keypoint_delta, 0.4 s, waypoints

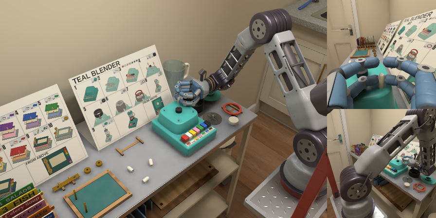R 78 790 1047, -84 1 -54, -54 0 84, 5, tips 19 -11 130, 18 11 131, -18 12 131, -18 -12 131. Base. Camera 924, 2 63 77, 100 -2 0

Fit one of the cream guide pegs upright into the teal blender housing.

R498500498510499486491499514t500492500i500508500m500497494r500503493 B500500500
